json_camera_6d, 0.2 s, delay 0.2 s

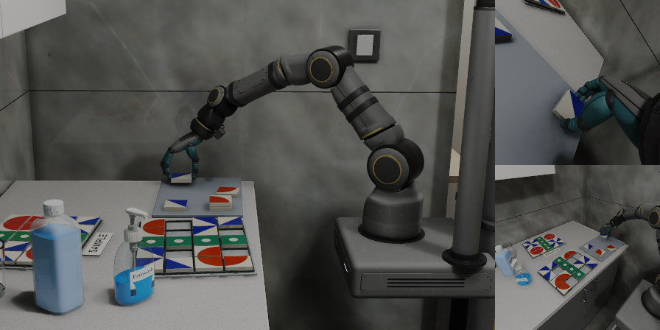R -168 26 1905, -1 96 27, -100 0 -4, 47, tips 13 10 105, 18 69 105, 4 69 105. Base. Camera 1490, 1 -96 -27
{"arm": {"position": [-0.168, 0.026, 1.905], "rotation": [0.039, 0.274, -0.961, -0.999, 0.003, -0.040], "gripper": 0.047, "thumb": [0.013, 0.010, 0.105], "index": [0.018, 0.069, 0.105], "middle": [0.004, 0.069, 0.105]}, "base": [0.000, 0.000, 0.000]}

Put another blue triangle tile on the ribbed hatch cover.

{"arm": {"position": [-0.135, 0.015, 1.813], "rotation": [0.422, 0.254, -0.870, -0.906, 0.109, -0.408], "gripper": 0.032, "thumb": [0.013, 0.021, 0.104], "index": [0.018, 0.061, 0.105], "middle": [0.004, 0.064, 0.104]}, "base": [0.000, 0.000, 0.000]}
